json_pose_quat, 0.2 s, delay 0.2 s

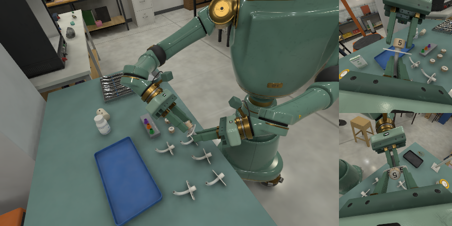R 511 -329 252, 30 75 -59, 92 -7 38, 40. L 526 -292 217, 10 -94 -31, -91 4 -41, 10. Camera 879 -241 660, -69 -25 -68, -22 97 -13
{"right": {"position": [0.511, -0.329, 0.252], "rotation": [0.156, -0.596, -0.663, -0.426], "gripper": 0.040}, "left": {"position": [0.526, -0.292, 0.217], "rotation": [0.288, 0.468, -0.662, 0.510], "gripper": 0.010}}

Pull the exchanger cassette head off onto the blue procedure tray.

{"right": {"position": [0.511, -0.324, 0.251], "rotation": [0.087, -0.625, -0.686, -0.361]}, "left": {"position": [0.526, -0.291, 0.217], "rotation": [0.287, 0.469, -0.661, 0.510], "gripper": 0.000}}
